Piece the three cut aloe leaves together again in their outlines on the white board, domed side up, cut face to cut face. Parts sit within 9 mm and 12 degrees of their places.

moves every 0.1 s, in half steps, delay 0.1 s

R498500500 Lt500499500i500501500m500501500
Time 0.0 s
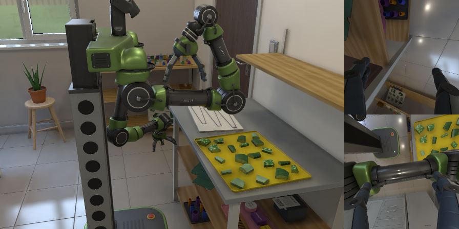C523 R511576526500600500598500518126t500425646i512574647m488574647e557600535 L486737683527588540406533489126t500575645i512426647m488426647e426677604

R499504494500504502500 L498500500t500491500i500509500m500509500
R503510484498508508500 L496500499498500500500t500488500i500512500m500512500
R508520473497516514500 L494500499496500501500t500489500i500511500m500511500
R512530462498524522500 L492500498495500503500t500489500i500511500m500511500
R512542449498532528500 L490500498493500503500t500489500i500511500m500511500
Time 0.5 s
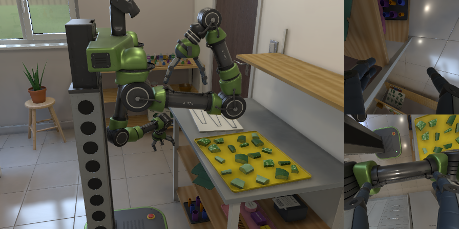C523 R512578523494600499599506512126t500425646i512574647m488574647e557604530 L486737683526588539406533489107t500563646i512439647m488439647e426677604

R511552437499538535500 L488500498493500503500t500489500i500511500m500511500
R503564427502542541500 L488500498491500502500t500489500i500511500m500511500
R496572422502546547500 L487502495491500504500t500489500i500511500m500511500
R484578421508546553500 L485502495489498504500t500500499i500500499m500500499
R475580425511546553500 L483502494489500504500t500496500i500503500m500503500
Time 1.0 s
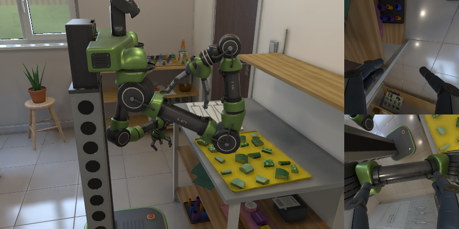C523 R513591508465593506592536482126t500425646i512574647m488574647e550628504 L483738682524591533405530487074t500546646i512455647m488455647e428677604

R463582433515544554500 L483502494489500504500t500496500i500504500m500504500
R454582444520542553500 L483504492487500503500
R446584456524540554500 L483504492487500503500t500499500i500501500m500501500
R439584467528538555500 L483504492487500503500t500494500i500505500m500505500
R434582482531534555500 L483502492487500503500t500500499i500501500m500501500
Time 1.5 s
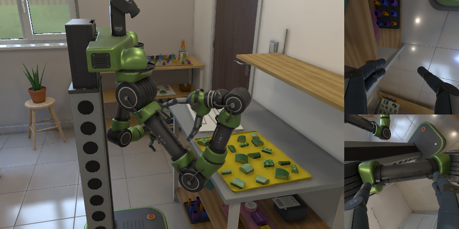C523 R504609495436569535559573464126t500425646i512574647m488574647e521658487 L480739680522595524405526484068t500543646i512458647m488458647e430678603

R429578496536530554500 L485502493489500502500t500494499i500505499m500505499
R429574510538526553500 L485502493489498502500t500501500i500500499m500500499
R428568522539522551500 L487502493489500502500i500499500m500499500
R432560531539518547500 L489500494491500502500
R439550537537512540500 L491500494492500500500
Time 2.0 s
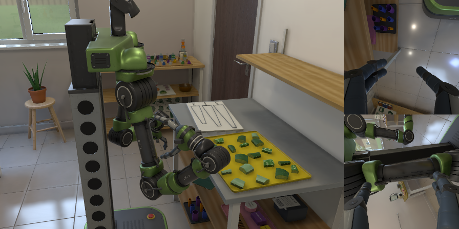C523 R489625497427525564516597481126t500425646i512574647m488574647e483679500 L477739678520597516404523482063t500541645i512460646m488460646e431678603

R448540536534508535500 L491500494494500501500
R456530534528504530500 L493500496494500501500
R465522530522502523500 L493500496494500501500
R472516525517502518500 L495500497494500501500
R482510517512500511500 L495500497
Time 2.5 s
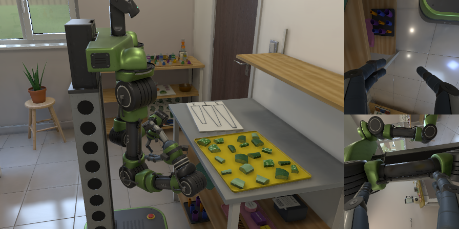C523 R478632504429491569491600503126t500425646i512574647m488574647e459681522 L475739677519597511404521481064t500541646i512460647m488460647e433678604

R490504508
R496500501502500502500
hold
hold
hold
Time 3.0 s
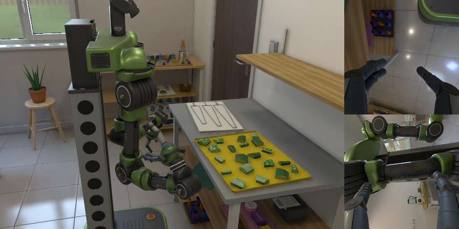C523 R477632506429485569487599507126t500425646i512574647m488574647e454680526 L475739677519598510404521480064t500541646i512460647m488460647e433678604

R500498500 L500496500
R500490500e500492500 L500490500e500492500
R500480500e500480500 L500480500e500480500
R498470500e500468500 L500470500e500468500
R498462500e500460500 L500462500e500460500
R498452500e500454500 L500452500e500454500
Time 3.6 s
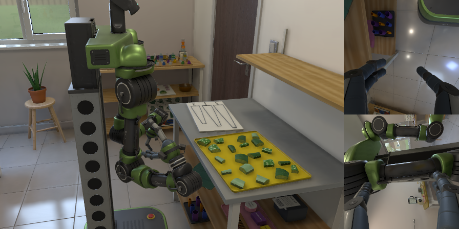C523 R477629506429486569487599507126t500425646i512574647m488574647e454677526 L475735677519598510404521481064t500541646i512460647m488460647e433675604

R498442500e500450498 L500442500e500450500
R498436500e503448496 L498436500e500448500
R498442500e500448498 L498440500e500448500
R500448500e500448500 L498446500e500448500
R500446500e500448500 L500448500e500448500
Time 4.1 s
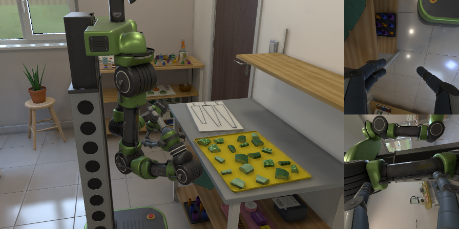C523 R477616506429486569487599507126t500425646i512574647m488574647e454666526 L475723677519598510404521481064t500541646i512460647m488460647e433665604

R500446502e500448500 L500446500e500448500
R498448502e500448500 L500448500e500448500
R498450500e500448500 L500448500e500448500
R498450500e500448500 L498452500e500448500
R498448500e500448500 L498450500e500448500
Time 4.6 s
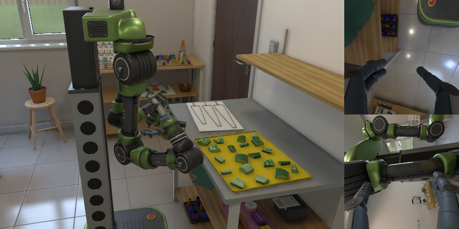C523 R477604506429486569487599507126t500425646i512574647m488574647e454655526 L475711677519598510404521481064t500541646i512460647m488460647e433653604

R498450500e500448500 L498450500e500448500
R498448500e500448500 L500446500e500448500
R498446500e500448500 L500446500e500448500
R500448500e500448500 L500448500e500448500
R500448500e500448500 L500448500e500448500
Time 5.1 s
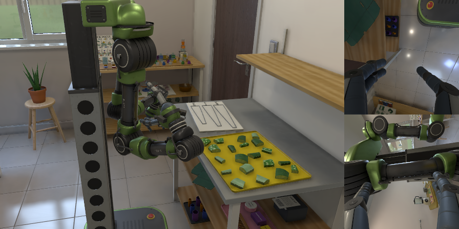C523 R477593506429486569487599507126t500425646i512574647m488574647e454643526 L475700677519598510404521480064t500541646i512460647m488460647e433642604

R500448500e500448500 L500448500e500448500
R498448500e500448500 L498448500e500448500
R498448500e500448500 L498448500e500448500
R498450500e500448500 L498450500e500448500
R498450500e500448500 L500450500e500448500
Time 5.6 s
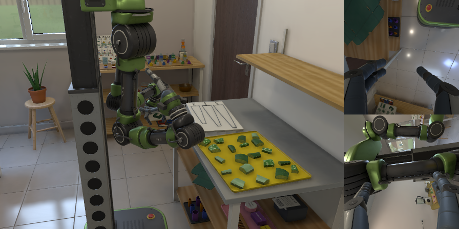C523 R477581506429486569487599507126t500425646i512574647m488574647e454632526 L475688677519598510404521481064t500541646i512460647m488460647e433630603

R498448500e500448500 L500448500e500448500
R498446500e500448500 L500446500e500448500
R498446500e500448500 L498446500e500448500
R498450500e500448500 L498450500e500448500
R498454500e498448502 L498454500e500448500
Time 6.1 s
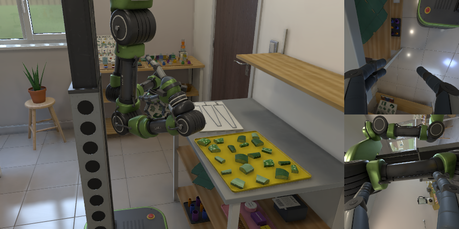C523 R477570506429486569487599507126t500425646i512574647m488574647e454620526 L475677677519598510404521481064t500541646i512460647m488460647e433619604

R500464500e497450504 L500464500e500450500
R500474502e498462502 L500474500e500464500
R500484502e498480502 L500484500e500480500
R498492500
hold
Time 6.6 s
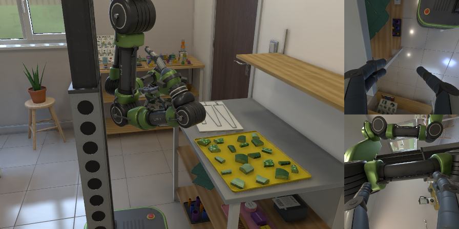C523 R477564506429486569487599507126t500425646i512574647m488574647e454611526 L475670677519598510404521480064t500541646i512460647m488460647e433609604

hold
hold
L521494506502508500500
L543486511506518501500
L564468505510530500500
L576454489514542501500
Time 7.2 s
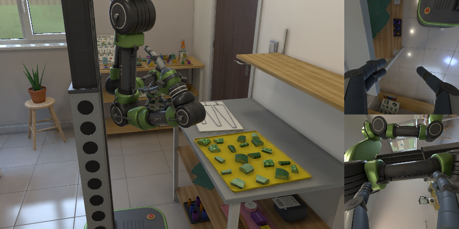C523 R477563506429486569487599507126t500425646i512574647m488574647e454611526 L478669678519598511403521485064t500541646i512460647m488460647e433610606

L589448465516556501500
L600454441516568503500
L610468423511576506500
L612480411509578508500
L601490396504578509500
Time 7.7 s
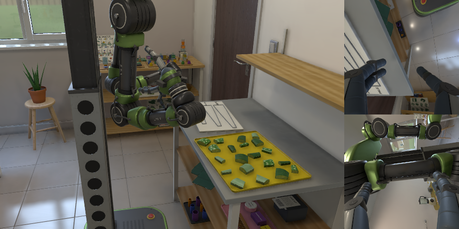C523 R477563506429485569487599507126t500425646i512574647m488574647e454611526 L498660670522597513406517529064t500541646i512460647m488460647e430610613

L586496381502578509500
L566502369500578510500
L555502362500578510500
L553504360500578510500
L557504361502580511500
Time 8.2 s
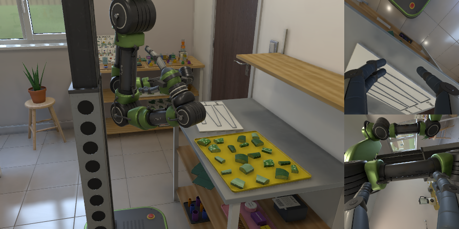C523 R477563506429485569487599507126t500425646i512574647m488574647e454611526 L517659643518598504438509578064t500541646i512460647m488460647e433611623

L561506361504584511500
L561506361505586513500
L563506362505588513500
L563504362505590515500
L568504367505592513500
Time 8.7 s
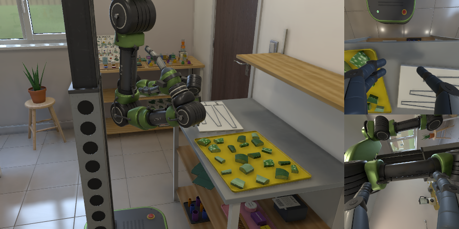C523 R477563506429485569487599507126t500425646i512574647m488574647e454611526 L531661613509600499496501600064t500541646i512460647m488460647e445612624

L574502370504594511500
L581502374503594507500
L585500377501592504500
L588498379500592500500
L592498382498590500500
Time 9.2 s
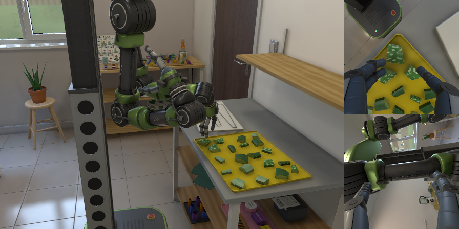C523 R477563505429485569487599507126t500425646i512574647m488574647e454611526 L547661584500600501562500579064t500541646i512460647m488460647e462610614

L591498384498590500500
L591498386498588500500
L585498395496582497500
L577500406496574497500
L563500423496562497500
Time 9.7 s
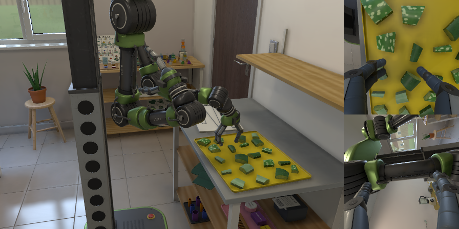C523 R477563505429485569487599507126t500425646i512574647m488574647e454611526 L567661557499600501597501523064t500541646i512460647m488460647e479604601

L549500441498550500500
L537500461498534500500
L526498475498522500500
L513498488
L503498496498506498500
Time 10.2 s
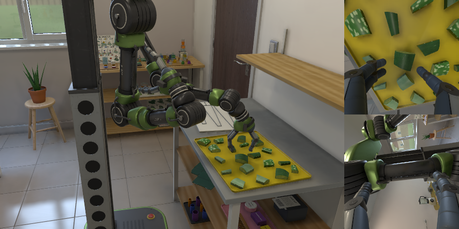C523 R477563505429485569487599507126t500425646i512574647m488574647e454611526 L578662544500600501599501487064t500541646i512460647m488460647e489597594

hold
hold
hold
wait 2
L497498504
hold
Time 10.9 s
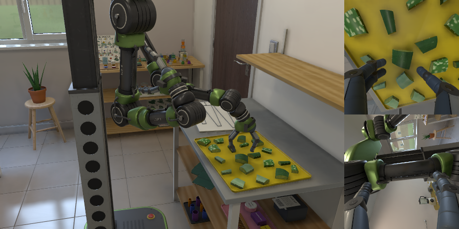C523 R477563505429485569487599507126t500425646i512574647m488574647e454611526 L578662543501600500599500484064t500541646i512460647m488460647e489597594

hold
hold
L498524508500498500500
L500548512
L500556512500498502500
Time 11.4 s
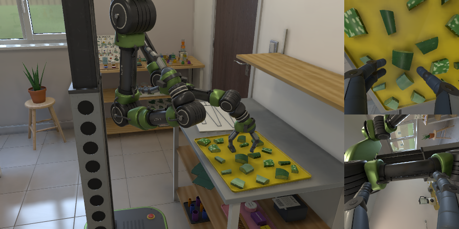C523 R477563505429485569487599507126t500425646i512574647m488574647e454611526 L578664544500600500599500485064t500541646i512460647m488460647e489597594

L501546506t500496500i500504500m500504500
L500534502t500495500i500505500m500505500
L498528502t500495500i500505500m500505500
L498520502t500495500i500505500m500505500
L498514502t500495500i500505500m500505500
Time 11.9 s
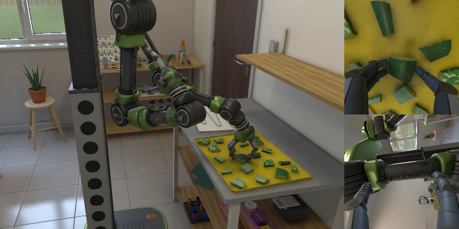C523 R477563505429485569487599507126t500425646i512574647m488574647e454611526 L578673545499600500599501486055t500537646i512464647m488464647e491595593

Lt500500499i500501500m500501500
L498500502t500497500i500502500m500502500
L498484502t500495499i500504499m500504499
L497466505500496500500t500494499
L496454520500478500500t500494499i500505499m500505499
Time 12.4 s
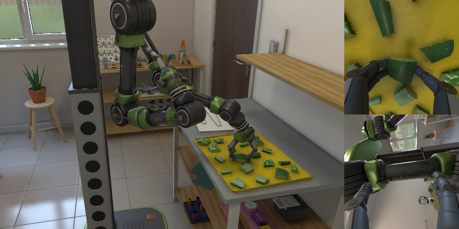C523 R477564505429485569487599507126t500425646i512574647m488574647e454611526 L578673545499600500599501486052t500535645i512466646m488466646e492595593

L492456539500456500500
L488468559500432500500
L487480571500416498500
L486490577500406498500
L488494579500404498500
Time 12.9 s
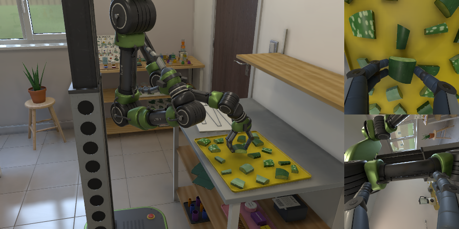C523 R477563505429485569487599507126t500425646i512574647m488574647e454611526 L577666555500600499596500528049t500533645i512467646m488467646e488598596

L487496581500402500500
L489496582500402500500
L494496580500402500500
L496496579498402498500
L502496580497402495500t500495500i500504500m500504500
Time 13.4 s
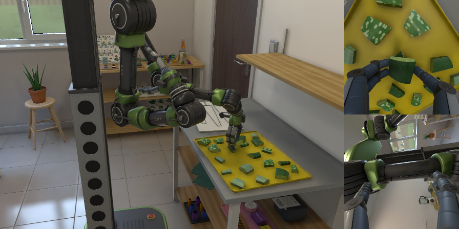C523 R477563505429485569487599507126t500425646i512574647m488574647e454611526 L575666573501600499551501586048t500533645i512467646m488467646e489598599

L506494581495402495500
L512492582491402492500
L516492583489404492500t500495499i500505499m500505499
L518492583489404492500
L520490584487404491500
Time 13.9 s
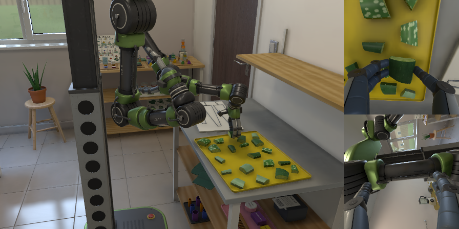C523 R477563505429485569487599507126t500425646i512574647m488574647e454611526 L577665591509600496479506597047t500532645i512468646m488468646e495596604

L520490584486404489500
L521490584486404489500
L526490583484406487500
L532488582483406484500
L528490583483406484500
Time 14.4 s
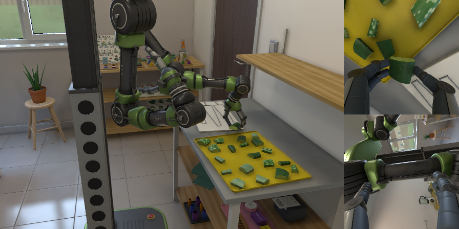C523 R477563505429485569487599507126t500425646i512574647m488574647e454611526 L583663609521598495420520557046t500531645i512468646m488468646e500595614

L521492584482404486500
L509496584483404492500
L499498584482404498500
L489498583481404502500
L481500584482404507500
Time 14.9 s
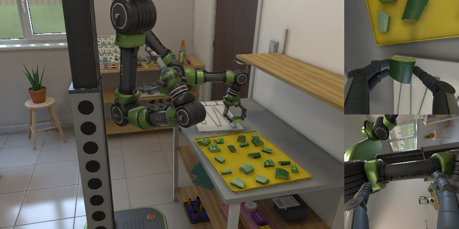C523 R477563506429485569487599507126t500425646i512574647m488574647e454611526 L587662627529596502405529486046t500531645i512469646m488468646e501595624

L469502583481406512500
L463504582480406516500
L464504585482406517500
L470504586483404513500
L472504586485404511500
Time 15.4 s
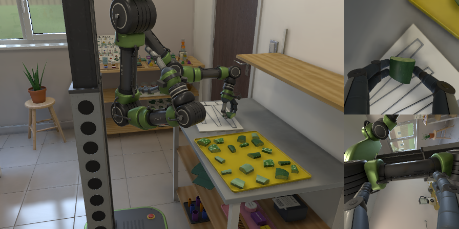C523 R477563506429485569487599507126t500425646i512574647m488574647e454611526 L580663646517598505438515423046t500531645i512469646m488469646e499595635

L474504585486404509500
L474504585488404510500
L474502585488404508500
L479502583490404508500
L481502582493404507500
